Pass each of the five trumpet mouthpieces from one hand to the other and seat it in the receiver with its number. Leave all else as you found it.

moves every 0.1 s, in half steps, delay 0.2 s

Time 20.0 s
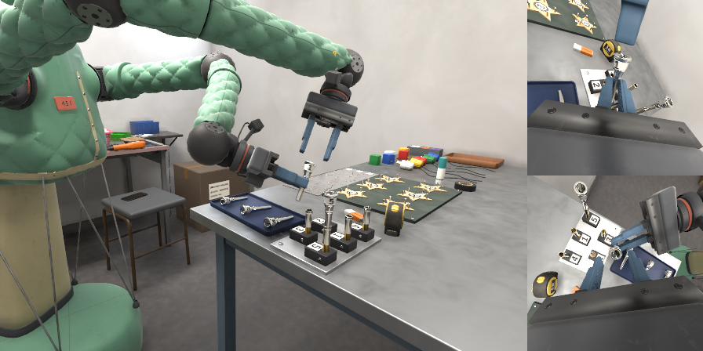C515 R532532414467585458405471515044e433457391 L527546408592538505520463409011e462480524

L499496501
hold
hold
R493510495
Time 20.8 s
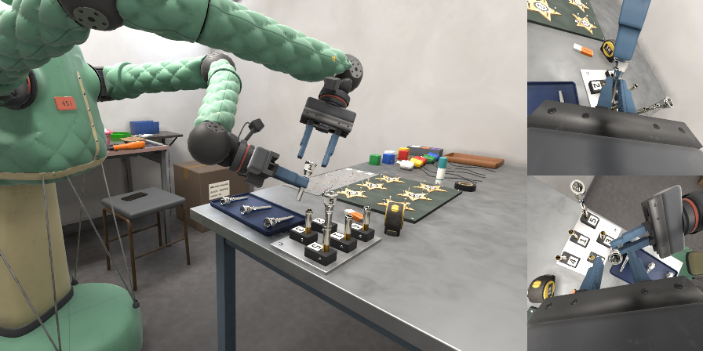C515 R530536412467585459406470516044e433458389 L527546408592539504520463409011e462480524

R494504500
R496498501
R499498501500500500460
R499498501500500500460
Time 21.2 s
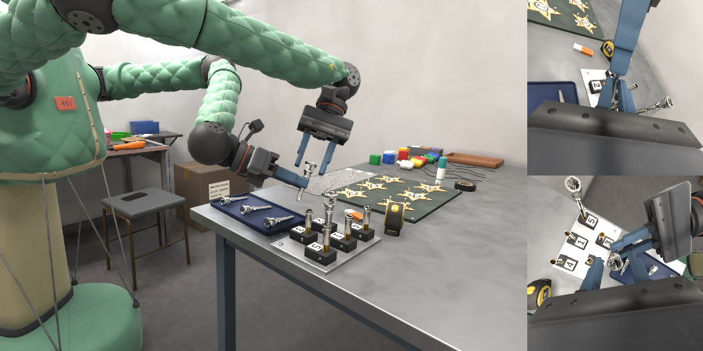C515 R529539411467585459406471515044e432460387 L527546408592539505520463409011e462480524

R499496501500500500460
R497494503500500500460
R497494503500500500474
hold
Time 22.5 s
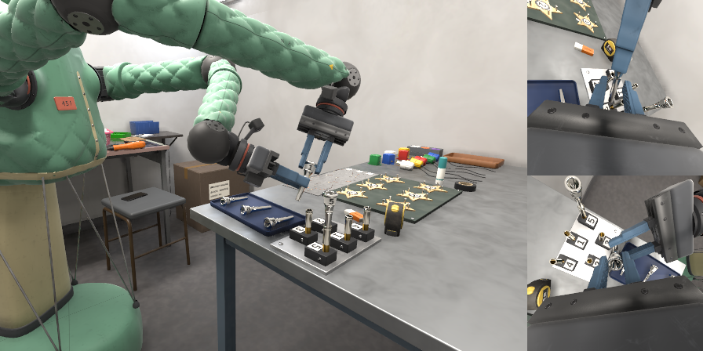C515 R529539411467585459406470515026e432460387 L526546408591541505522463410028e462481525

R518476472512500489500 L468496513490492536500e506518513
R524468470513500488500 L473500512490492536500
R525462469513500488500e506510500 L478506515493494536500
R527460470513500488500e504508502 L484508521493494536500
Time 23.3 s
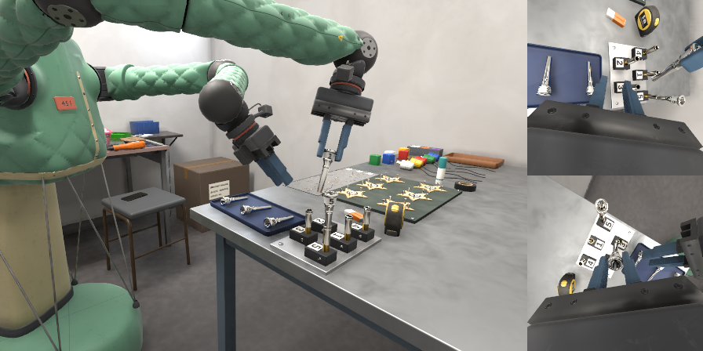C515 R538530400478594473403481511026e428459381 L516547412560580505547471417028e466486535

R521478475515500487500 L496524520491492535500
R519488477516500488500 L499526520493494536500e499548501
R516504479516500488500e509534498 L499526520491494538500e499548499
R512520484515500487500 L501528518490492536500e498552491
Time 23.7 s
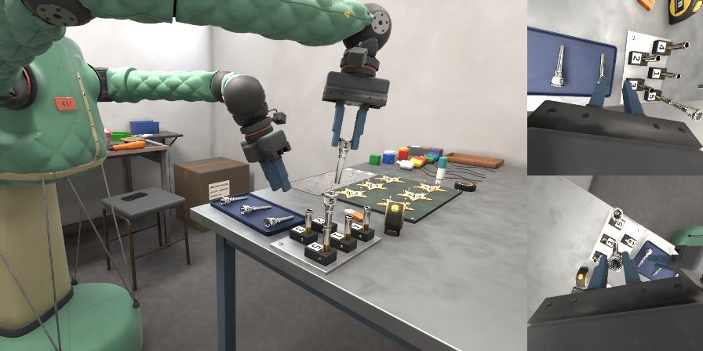C515 R543523394487598484401489510026e425459377 L515553416536593502558480421028e468494539

R505542487513500488500 L499534514491494535500e494560487
R503542489512500489500 L501524510491494535500e491548481
R497542494509500492500 L497522508493494531500
R496532498506500495500 L497516506495496524500
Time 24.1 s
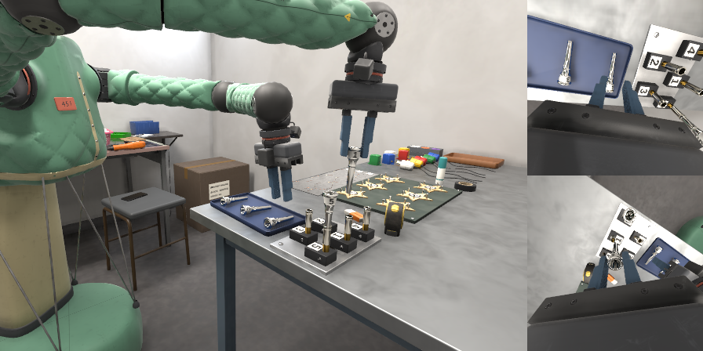C515 R547528390496600495400496509026e423464372 L516559420510599497565491425028e468503541

R496512501 L497506503497498514500
R496502501501500499500
hold
R497496503
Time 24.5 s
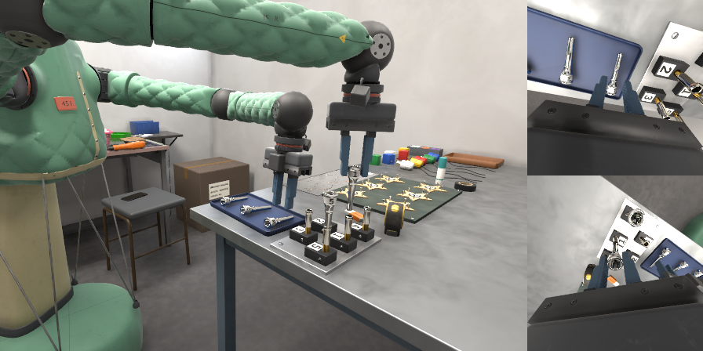C515 R547536388500600500400500509026e421468368 L516564420492599493568500427028e467509541

hold
hold
hold
hold
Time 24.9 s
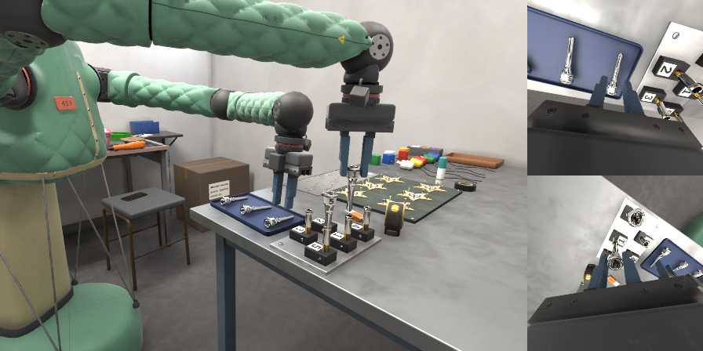C515 R547536388500600500400500509026e420468367 L516563420492599493568500427028e467509540

hold
R498500504 L497516503
R498506504500500497500 L497536503
R498510504 L497542503499500499500
R497512503 L499534501
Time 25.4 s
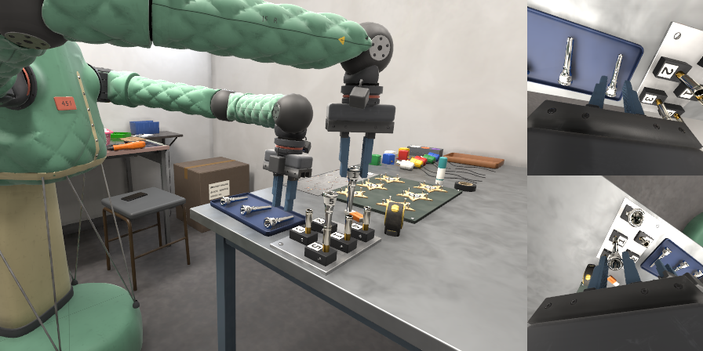C515 R547536389500600500400500509026e421469368 L516565420492599493568500427028e467510540

R497516503 L499522501
R497520503 L497512503500500500472
R497522503
R497524503e523528519
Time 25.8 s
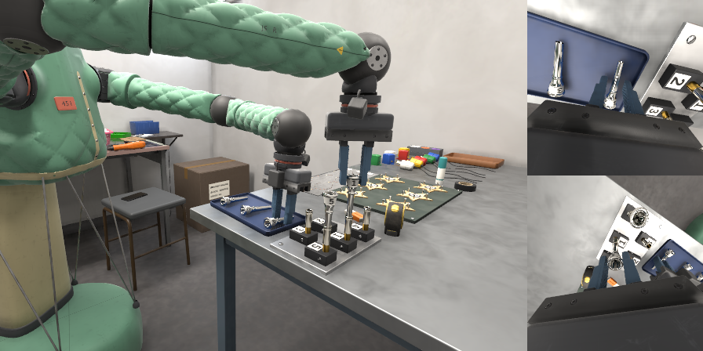C515 R547541389501600500400501509026e420470367 L516573420493599493568500427028e466514540

R499520501e522524521
R499518501
hold
hold
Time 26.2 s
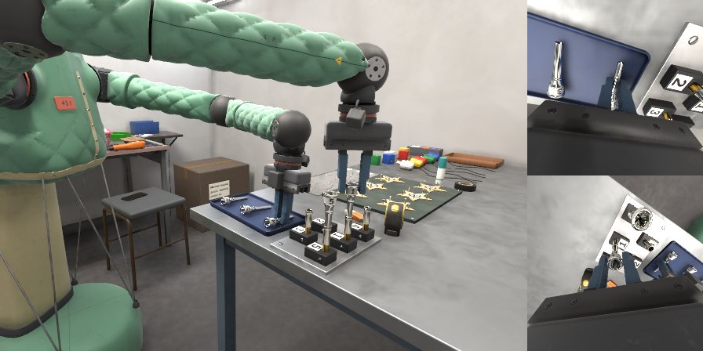C515 R547544389501600500400501509026e421472367 L516574421493599493568500427011e466515540

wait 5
R497500503500500500518 L497482503496498504500
R497496503 L499468501490496512500
L500454503484494518500e499504496
L499448501479490522500e500506497
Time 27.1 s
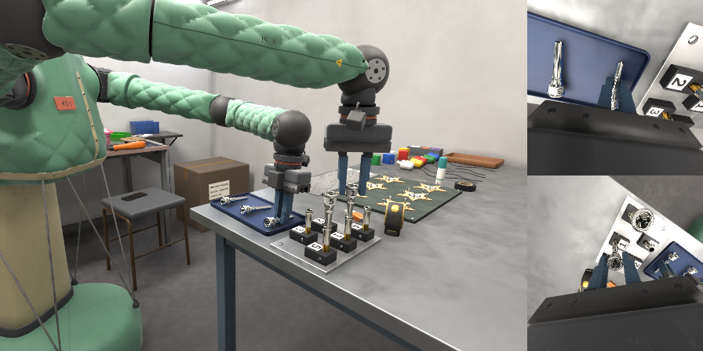C515 R547545389501600500400501509026e421472367 L516573420492599493568500427011e466515541

R496492504 L500444500478490523500
R497490503 L501452499479490525500
R499478501 L503456497479490525500
R497464503 L503462497479490525500
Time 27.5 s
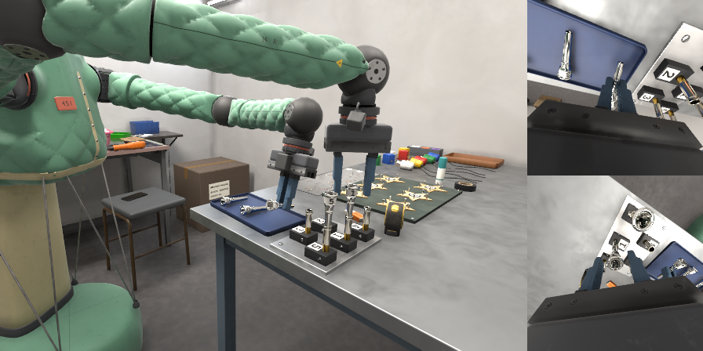C515 R547545389501600500400501509044e421472366 L516565420480596480572501431011e467515545

R491456508509500498500 L503466497479490522500
R481454515517500495500 L506466497479490522500
R459454526527500491500e470510465 L506468497479490525500
R437456541532500490500e449510447 L504472496479490525500
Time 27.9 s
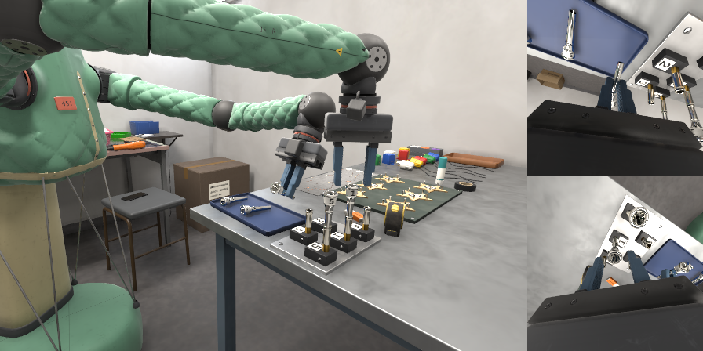C515 R546540389501600501400501509044e419470365 L517557419466587464577504436011e467519546

R420462549533500489500e436518436 L504474496478490523500
R414474557533500489500e435528438 L506476497478490523500
R418488559534500490500e437540443 L507480499479490525500
R429498559534498490500e450550454 L509480498481492523500
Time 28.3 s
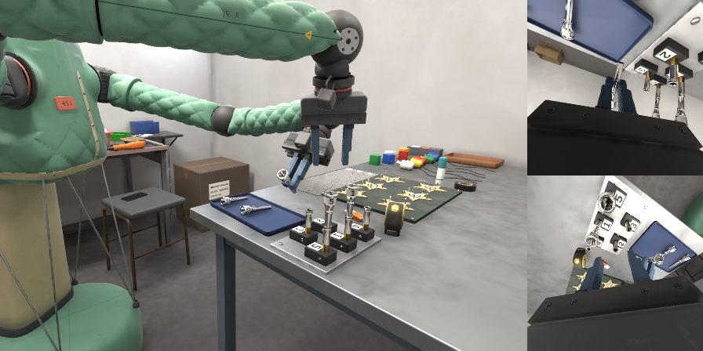C515 R534531396509597523401507510044e406470352 L519550418454572447581508442011e466525547

R451508547531498493500e472546472 L506484497482492519500
R474512534524500494500e487540485 L503486497487494515500
R491508519514500498500 L501490501491496508500
L499494501
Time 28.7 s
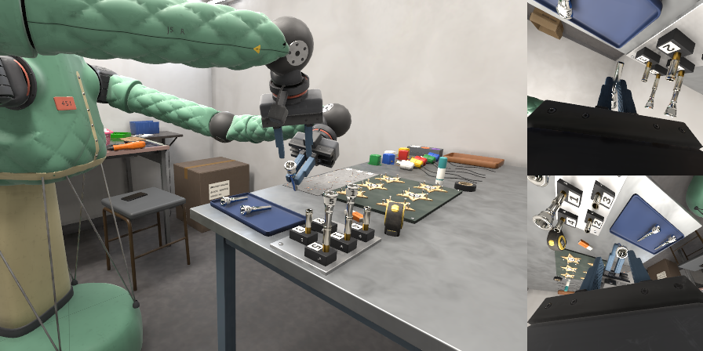C515 R520530407515588545401512511044e392476340 L521547417448555435583514445011e464531547

R498496504501500499500
hold
hold
R501512510501500501500
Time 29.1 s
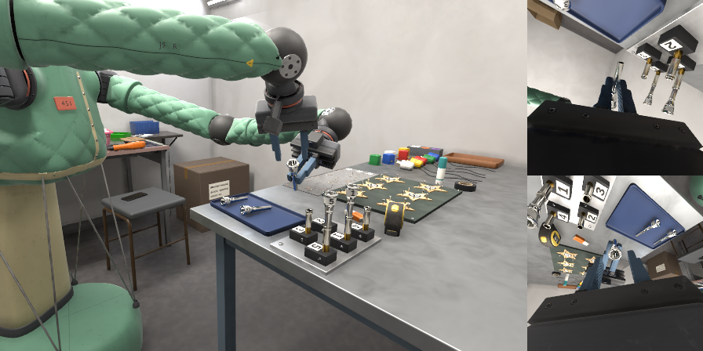C515 R519532409516585550401512512044e390479339 L521546417447551432583515446011e464532547

R505526520503500500500
R505530523
R503522519
R501512513
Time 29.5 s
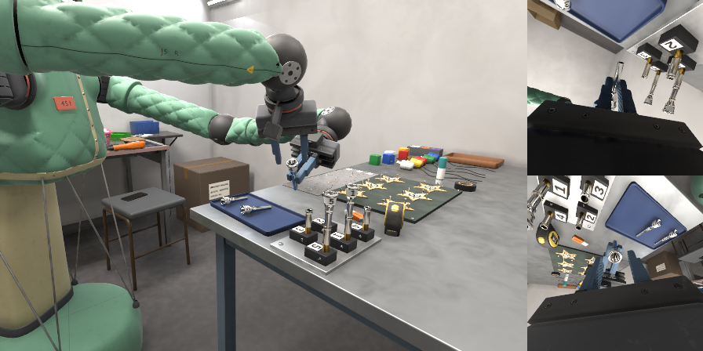C515 R520534411517585551401512512044e391481339 L521546417447551432583515446011e464532547

R500504508
hold
R498496504500500500460
R499496501500500500460
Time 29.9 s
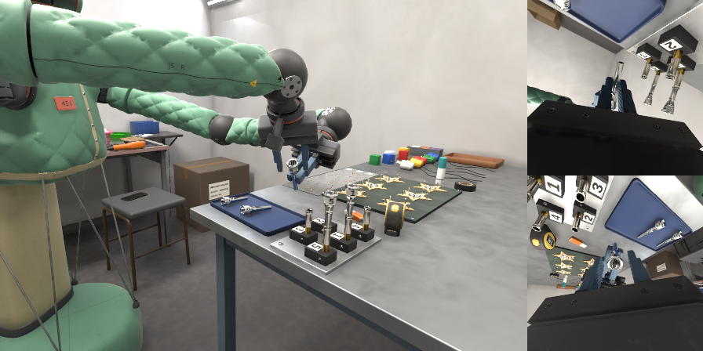C515 R521539413517584551402512512044e392482340 L521546417447551432583515446011e464532547

R499498501500500500460
R497496503500500500467
R497496503
hold
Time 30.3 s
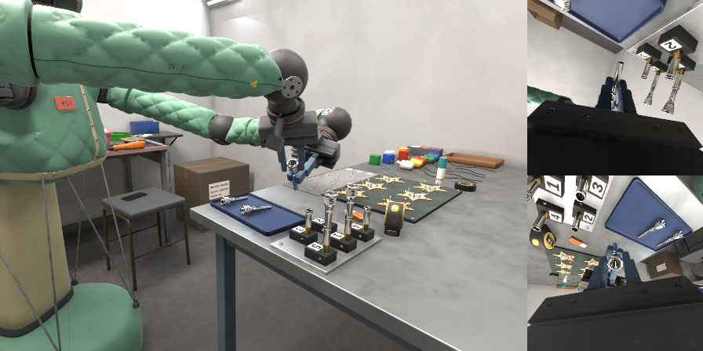C515 R521539414517584551402512512026e393482340 L521546417447551432583515446011e464532547

L497496503500500500517
hold
hold
L499496501
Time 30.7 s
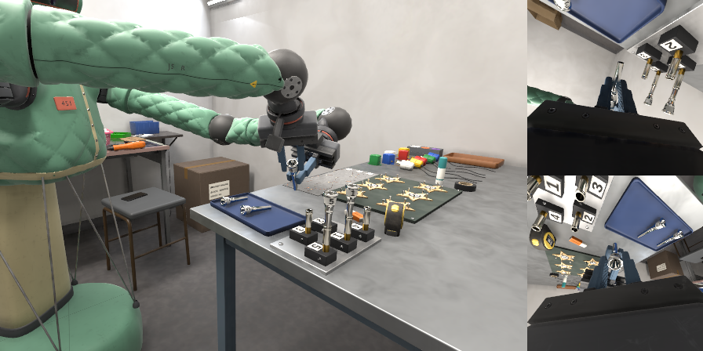C515 R521539414517584551402512512026e393482340 L521546417447551432583515446013e464532547

L498494504
L502490514505502493500
R501494501497500500500 L504484529512506486500
R514490498493500501500 L497484547518508481500
R530488494487500504500 L483488559521508475500e515468535
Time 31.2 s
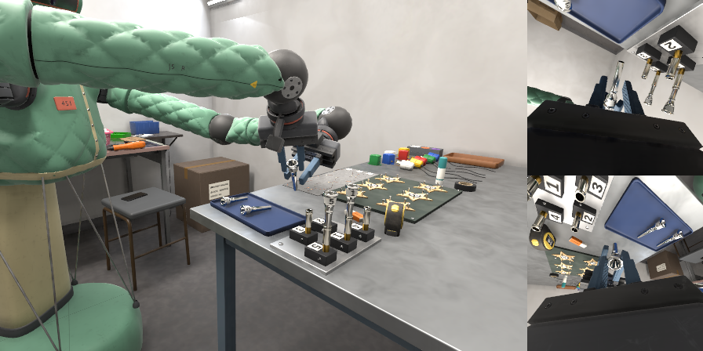C515 R521539414517584551401512512026e393482340 L521546418447553433583514446028e464531548

R547484487481500506500 L469496567522510474500e515472552
R559478481478500506500e574478560 L452504569522512474500
R565474476478500506500e579474569 L438516568525512474500
R566476475478500506500 L428520566525510474500
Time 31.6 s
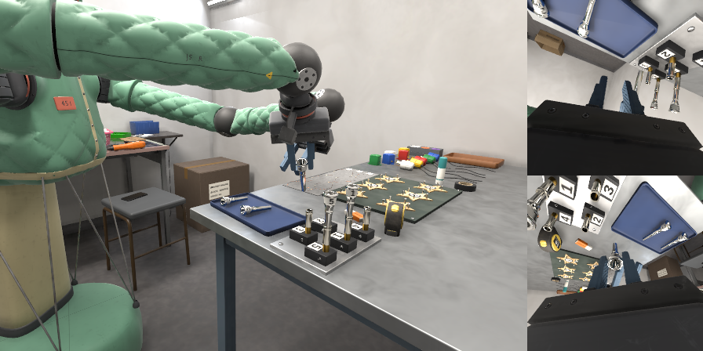C515 R527537412514589544401510511026e399479345 L519544429454570445581509442028e468525559

R565476473478500506500 L422526563522510474500
R565480473477502507500 L419532563524512473500
R566484475474502507500 L422538557525512474500
R563492477474500507500 L427540551525512474500
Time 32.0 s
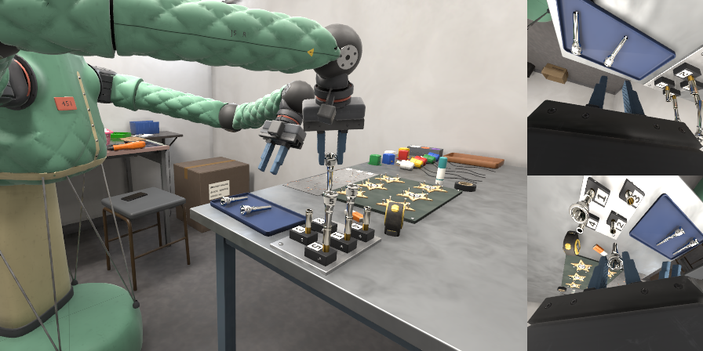C515 R541533406509595531401507510026e412473357 L505549442466586462578504438028e469523576

R555502483474500507500e582504604 L440540541524512476500e502484514
R542510489474500507500 L452536530524510476500
R527512497476500506500 L469532520521508478500
R513516502481500503500 L481524512516508482500
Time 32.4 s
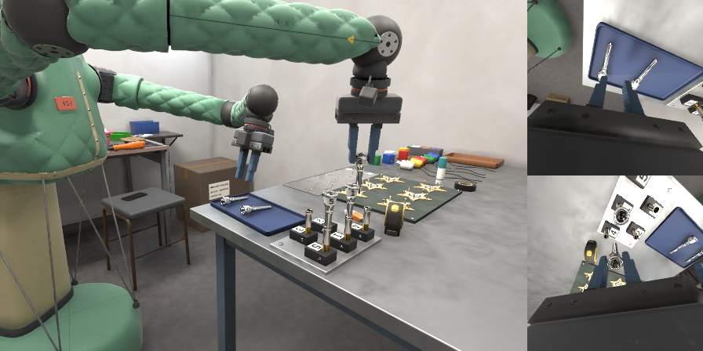C515 R554532402504599516400503509026e426471374 L491557452479595478574501432028e469520585

R503510503489500502500 L493510507
L497500503
L499498501500500500500
hold
